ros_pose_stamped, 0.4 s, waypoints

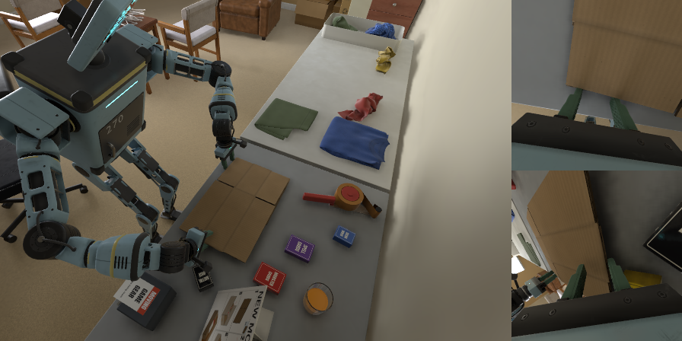R 572 -269 45, 9 65 -76, -8 -75 -65, 40. L 490 115 14, 9 -1 -100, -12 -99 0, 51. Base. Camera 837 -570 905, -19 60 -78, 94 33 3
right_pose: {position: {x: 0.5720, y: -0.2694, z: 0.0452}, orientation: {x: -0.936, y: 0.055, z: -0.029, w: 0.347}}
right_gripper: {position: 0.0403}
left_pose: {position: {x: 0.4897, y: 0.1153, z: 0.0145}, orientation: {x: 0.997, y: -0.059, z: 0.045, w: 0.003}}
left_gripper: {position: 0.0507}
base: {forward: 0.0000, left: 0.0000, turn_left: 0.000}

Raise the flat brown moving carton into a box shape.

right_pose: {position: {x: 0.5741, y: -0.2626, z: 0.0737}, orientation: {x: -0.889, y: 0.049, z: -0.037, w: 0.454}}
right_gripper: {position: 0.0221}
left_pose: {position: {x: 0.4886, y: 0.1152, z: 0.0068}, orientation: {x: 0.997, y: -0.061, z: 0.041, w: 0.004}}
base: {forward: 0.0000, left: 0.0001, turn_left: 0.000}
